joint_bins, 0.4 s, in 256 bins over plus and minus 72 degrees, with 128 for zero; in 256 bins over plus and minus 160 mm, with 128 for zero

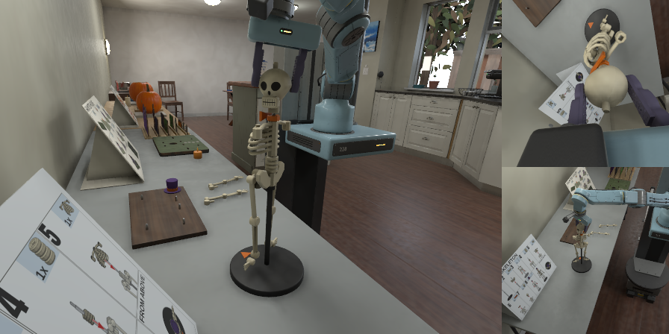R joints 36 65 -56 31 8 111 103, 513 -541 357, -4 -12 -99, 36 92 -13, 50. Torso joints 573. Camera 931 -744 363, -86 40 -31, 41 91 2

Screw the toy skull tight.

126 133 106 127 131 152 197 144 128
